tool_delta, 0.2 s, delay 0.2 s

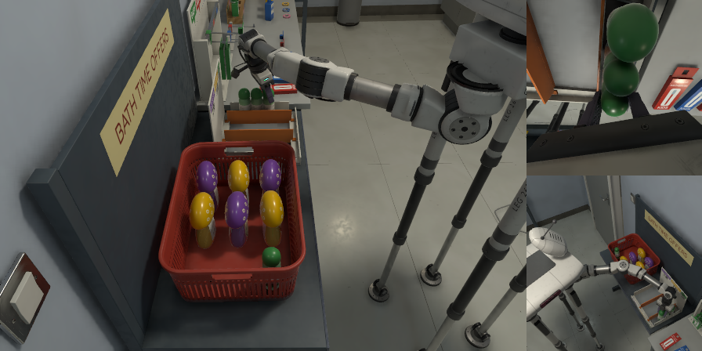R 1 734 1222, 24 96 10, -37 0 93, 42. Base. Camera 839, -2 68 73, 100 2 0

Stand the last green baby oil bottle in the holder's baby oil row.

R500500501500500500511 B500500500
